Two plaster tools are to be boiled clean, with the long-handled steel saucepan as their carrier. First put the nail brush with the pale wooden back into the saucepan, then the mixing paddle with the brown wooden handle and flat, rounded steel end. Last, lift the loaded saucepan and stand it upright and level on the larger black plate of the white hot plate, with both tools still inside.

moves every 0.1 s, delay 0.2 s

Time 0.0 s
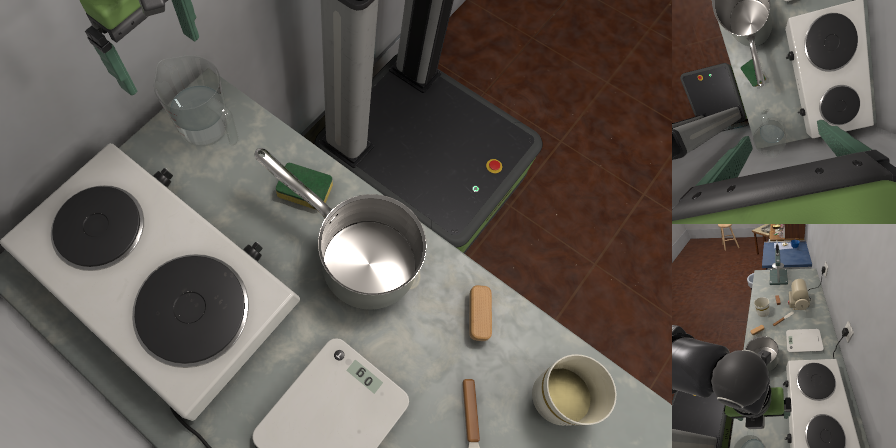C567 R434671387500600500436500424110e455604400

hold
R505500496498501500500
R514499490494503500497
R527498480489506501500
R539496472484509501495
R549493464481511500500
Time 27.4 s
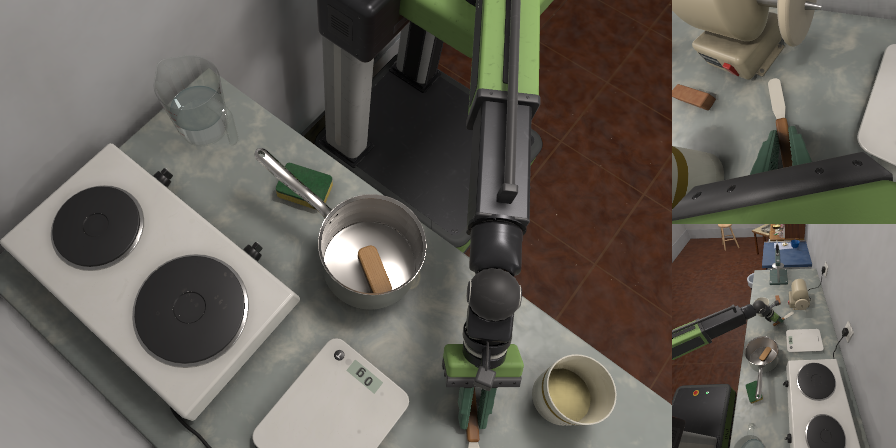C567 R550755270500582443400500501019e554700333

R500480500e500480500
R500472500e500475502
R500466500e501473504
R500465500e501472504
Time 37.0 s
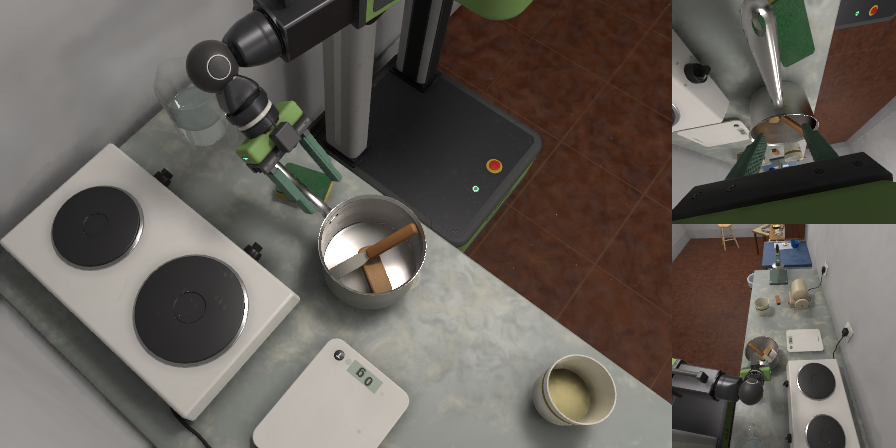C567 R490718356557570457560500580061e472671399

hold
hold
R500502500
R501508500e501508501
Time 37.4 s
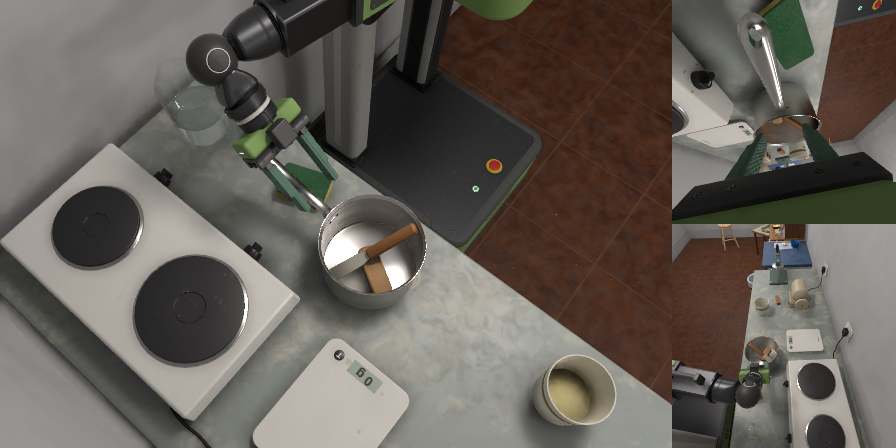C567 R489718357555570455563500577061e472671402

R501518500e502517501
R500527500e502524500
R500533500e503528499
R500535500e503529499
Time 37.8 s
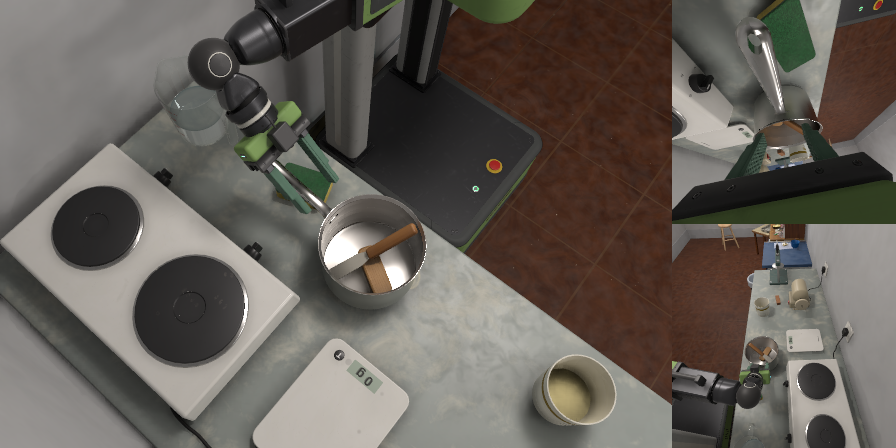C567 R489721357555571455563500577061e472673402

R500534500e503529499
R500530500e501529501
R500522500e499525502
hold
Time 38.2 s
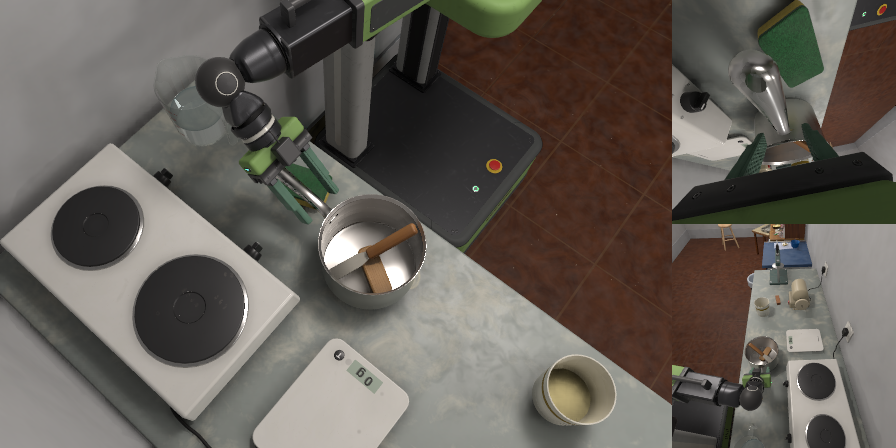C567 R489731357554572456563500578061e473683402

hold
hold
hold
R500500500500500500460
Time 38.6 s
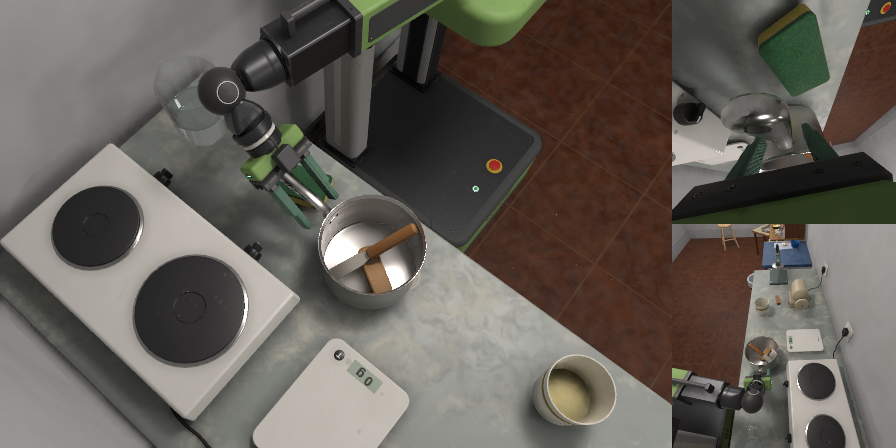C567 R489736357555570455563500577061e472689402

R500500500500500500460
R500500500500500500460
R500500500500500500462
hold
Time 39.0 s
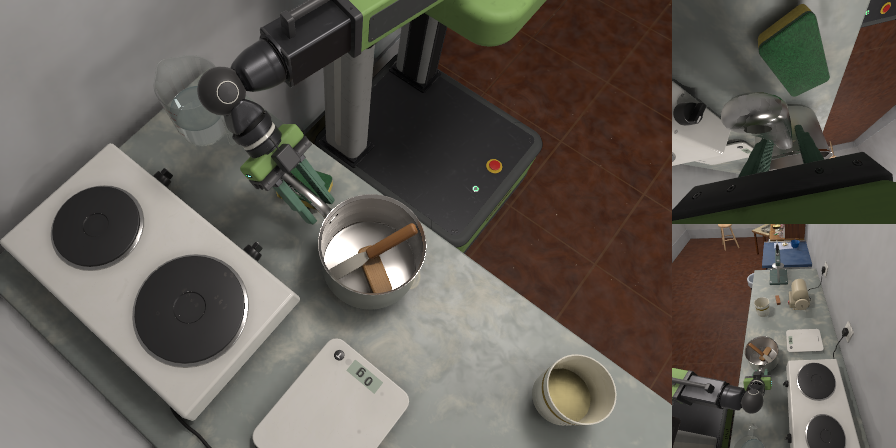C567 R489736357555570455563500577031e472689402

hold
hold
hold
R501499499
